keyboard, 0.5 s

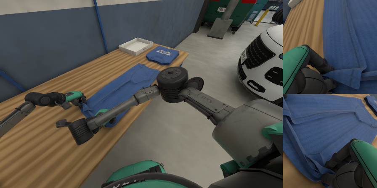R -179 492 230, 0 100 7, 15 -7 99, 0, tips 16 37 125, 22 52 126, 3 52 125, -13 48 122, -28 49 109. L -347 491 342, 2 100 7, -32 7 -94, 0, tips 14 -39 125, 22 -53 126, 5 -55 125, -13 -47 122, -28 -49 109. Base. Head -15 42. Camera 509, 2 74 67, 100 -3 0

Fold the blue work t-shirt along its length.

R> index 0 0 1 L> r4 s2 i1 z6 thumb -6 51 24 index 3 -37 13 middle -1 -25 5 ring -1 -19 1 little -1 -18 1
